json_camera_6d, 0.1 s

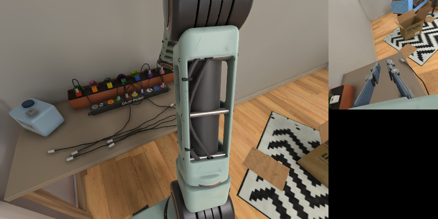R 201 -147 730, 66 15 73, 41 75 -52, 24. Base. Camera 1347, 0 -70 -71
{"arm": {"position": [0.201, -0.147, 0.730], "rotation": [0.629, -0.642, -0.438, 0.406, 0.752, -0.520], "gripper": 0.024}, "base": [0.000, 0.000, 0.000]}

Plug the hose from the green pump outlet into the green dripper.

{"arm": {"position": [0.217, -0.129, 0.746], "rotation": [0.521, -0.743, -0.421, 0.504, 0.666, -0.551], "gripper": 0.024}, "base": [0.000, 0.000, 0.000]}
